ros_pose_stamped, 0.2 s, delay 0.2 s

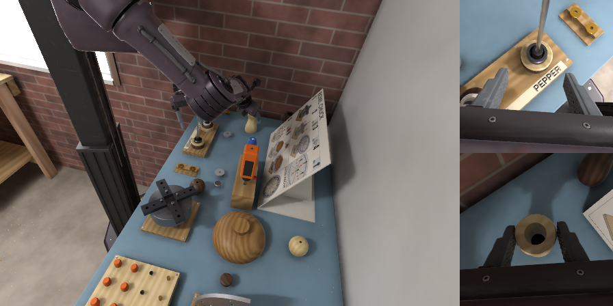R 501 123 86, 48 39 -79, 64 -77 0, 50. L 233 50 93, 26 -57 -78, -91 -42 0, 69. Base. Camera 253 -761 680, 13 73 -67, 99 -11 8
right_pose: {position: {x: 0.5006, y: 0.1233, z: 0.0858}, orientation: {x: -0.888, y: -0.322, z: -0.309, w: 0.110}}
right_gripper: {position: 0.0504}
left_pose: {position: {x: 0.2332, y: 0.0498, z: 0.0933}, orientation: {x: 0.795, y: -0.509, z: 0.276, w: 0.180}}
left_gripper: {position: 0.0689}
base: {forward: 0.0000, left: 0.0000, turn_left: 0.000}

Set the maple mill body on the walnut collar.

right_pose: {position: {x: 0.5009, y: 0.1234, z: 0.0860}, orientation: {x: -0.888, y: -0.322, z: -0.309, w: 0.110}}
right_gripper: {position: 0.0444}
left_pose: {position: {x: 0.2331, y: 0.0496, z: 0.0933}, orientation: {x: 0.795, y: -0.509, z: 0.276, w: 0.179}}
